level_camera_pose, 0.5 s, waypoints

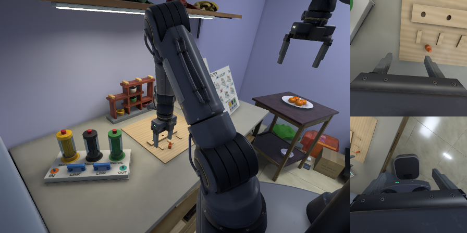R 444 118 643, 0 100 0, 99 0 -12, 110. L -12 511 652, 0 100 0, 67 0 74, 76. Base. Camera 603, 4 50 86, 100 -8 0
R611529411500600500599500488110 L497628413500600500567500574076 B500500500

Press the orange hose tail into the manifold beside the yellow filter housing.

L506632425500600500556500583076
